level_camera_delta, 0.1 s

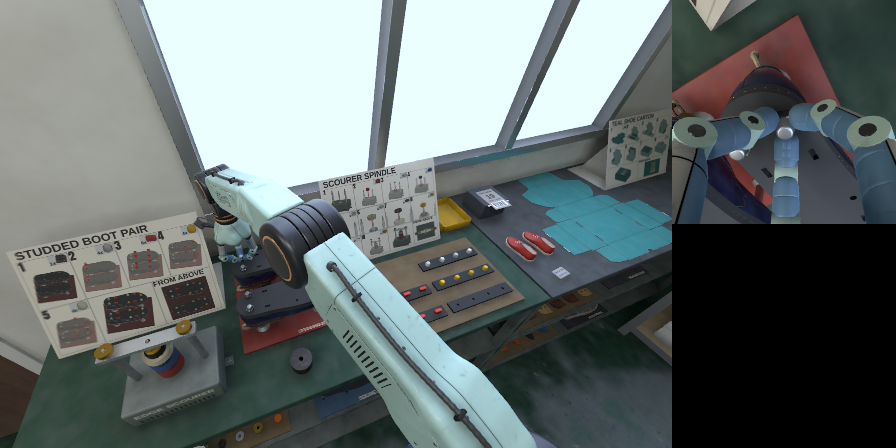R -271 621 530, 0 100 0, 63 0 78, 10, tips 0 -13 145, 13 5 146, -9 7 145. Base. Camera 767, 0 68 73, 100 0 0

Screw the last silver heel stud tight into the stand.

R499500501500550500508t500524485i469486477m527482476 B500500500
